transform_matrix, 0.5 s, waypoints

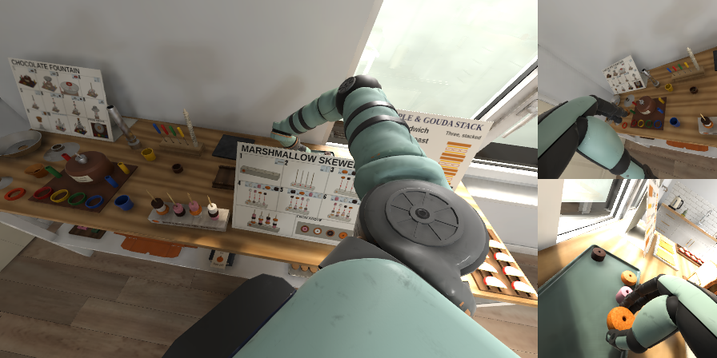R 438 -544 51, 16 -20 -97, -78 -62 -1, 29, tips 13 18 104, 18 59 105, 3 60 105. L 414 144 519, 0 0 -100, -100 0 0, 81, tips 13 10 103, 18 -89 104, 3 -90 105. Base. Head -39 47. Camera 108 -52 607, 46 -43 -78, -62 -78 6
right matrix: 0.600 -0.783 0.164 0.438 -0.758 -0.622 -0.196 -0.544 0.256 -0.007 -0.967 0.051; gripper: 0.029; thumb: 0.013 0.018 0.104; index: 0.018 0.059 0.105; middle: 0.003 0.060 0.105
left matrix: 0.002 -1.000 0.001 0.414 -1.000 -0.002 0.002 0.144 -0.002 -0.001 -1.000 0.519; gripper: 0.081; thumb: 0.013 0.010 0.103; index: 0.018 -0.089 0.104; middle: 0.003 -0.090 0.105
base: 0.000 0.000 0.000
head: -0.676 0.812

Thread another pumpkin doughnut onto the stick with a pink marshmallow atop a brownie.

right matrix: 0.684 -0.705 0.187 0.534 -0.682 -0.709 -0.179 -0.484 0.259 -0.005 -0.966 0.089; gripper: 0.013; thumb: 0.013 0.028 0.102; index: 0.017 0.052 0.103; middle: 0.003 0.056 0.104
left matrix: 0.001 -1.000 0.002 0.415 -1.000 -0.001 0.001 0.145 -0.001 -0.002 -1.000 0.519
